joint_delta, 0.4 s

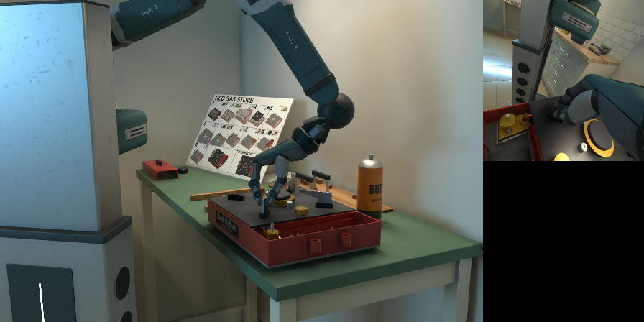R joints 81 54 93 78 -153, 87 -374 102, -29 14 -95, 22 97 7, 0, tips 15 39 124, 23 52 125, 4 54 125. Torso joints 728. Base. Camera -914 -541 383, 96 21 -19, 21 -98 -1

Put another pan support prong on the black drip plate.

R500504499497500500t503517493i498489495m500493497 B500500500
